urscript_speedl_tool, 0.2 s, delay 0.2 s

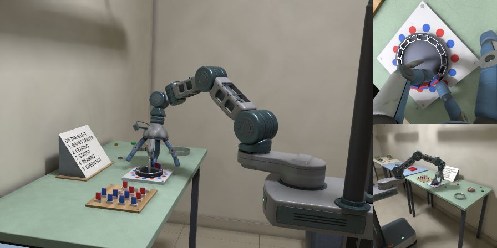R -122 407 1447, -6 96 -27, 19 27 94, 13, tips 0 -16 157, 106 0 152, 0 15 158, -105 0 152. Base. Camera 456, 1 16 99, 100 -5 0

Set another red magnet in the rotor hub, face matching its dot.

speedl(in_tool([0.000, -0.011, -0.035, 0.00, 0.00, 0.00]), a=5)
rq_move(232)
set_thumb([0.000, 0.000, 0.000])
set_index([0.020, 0.000, -0.015])
set_middle([0.000, 0.000, 0.000])
set_ring([-0.020, 0.000, -0.017])
set_base([0.000, 0.000, 0.00])
